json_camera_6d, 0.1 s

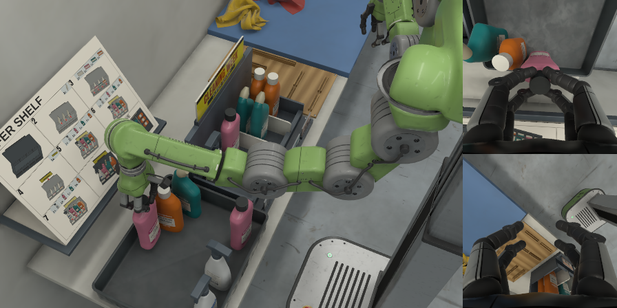R 471 -390 1687, 0 61 79, 33 75 -58, 50, tips 19 -33 146, 18 33 147, -18 33 147, -18 -33 146. L -225 121 1287, -1 61 79, -37 73 -57, 8, tips 19 11 146, 18 -13 145, -18 -10 145, -18 10 145. Base. Camera 1311, 0 -61 -79
{"right": {"position": [0.471, -0.390, 1.687], "rotation": [0.944, -0.264, 0.198, 0.330, 0.748, -0.576], "gripper": 0.050, "thumb": [0.019, -0.033, 0.146], "index": [0.018, 0.033, 0.147], "middle": [-0.018, 0.033, 0.147], "ring": [-0.018, -0.033, 0.146]}, "left": {"position": [-0.225, 0.121, 1.287], "rotation": [0.928, 0.298, -0.222, -0.372, 0.734, -0.568], "gripper": 0.008, "thumb": [0.019, 0.011, 0.146], "index": [0.018, -0.013, 0.145], "middle": [-0.018, -0.010, 0.145], "ring": [-0.018, 0.010, 0.145]}, "base": [0.000, 0.000, 0.000]}

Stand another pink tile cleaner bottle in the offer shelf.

{"right": {"position": [0.472, -0.390, 1.687], "rotation": [0.944, -0.263, 0.200, 0.330, 0.747, -0.577], "gripper": 0.050, "thumb": [0.019, -0.033, 0.146], "index": [0.018, 0.033, 0.147], "middle": [-0.018, 0.033, 0.146], "ring": [-0.018, -0.033, 0.146]}, "left": {"position": [-0.181, 0.103, 1.251], "rotation": [0.922, 0.310, -0.233, -0.388, 0.729, -0.564], "gripper": 0.000, "thumb": [0.018, -0.004, 0.139], "index": [0.018, 0.010, 0.134], "middle": [-0.018, 0.010, 0.135], "ring": [-0.018, -0.011, 0.134]}, "base": [0.000, 0.000, 0.000]}
